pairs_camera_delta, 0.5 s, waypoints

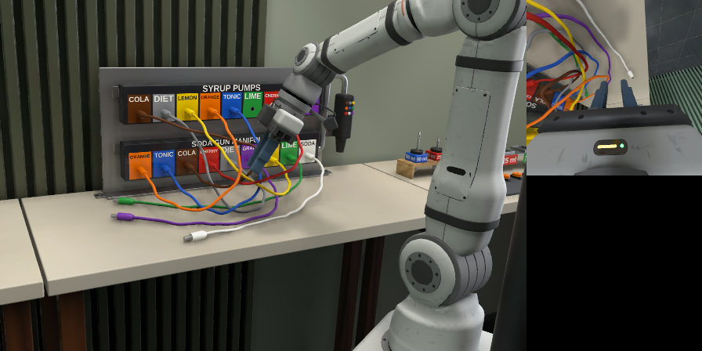R -15 -22 1090, -52 84 15, 21 30 -93, 24. Base. Camera 421, 5 -96 -28

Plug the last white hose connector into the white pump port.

position x=-107 y=+95 z=-45 rotation rx=+0.6 ry=-22.6 rz=-6.6 | base forward=+0 left=+0 turn_left=+0.0
